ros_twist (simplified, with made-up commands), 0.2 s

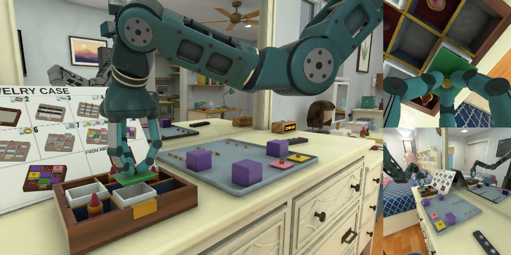R 363 445 106, -1 0 -100, -100 -5 1, 9, tips 0 -14 152, 12 7 152, -10 6 152. Base. Camera -12 586 238, 79 -59 -15, -60 -80 -2

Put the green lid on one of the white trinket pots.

twist: {linear: {x: 0.000, y: 0.005, z: -0.025}, angular: {x: 0.00, y: 0.00, z: 0.00}}
gripper: {position: 0.000}
thumb: {thumb_x: 0.000, thumb_y: 0.000, thumb_z: 0.000}
index: {index_x: 0.000, index_y: 0.000, index_z: 0.005}
middle: {middle_x: 0.000, middle_y: 0.000, middle_z: 0.000}
cmd_vel: {linear: {x: 0.000, y: 0.000}, angular: {z: 0.00}}
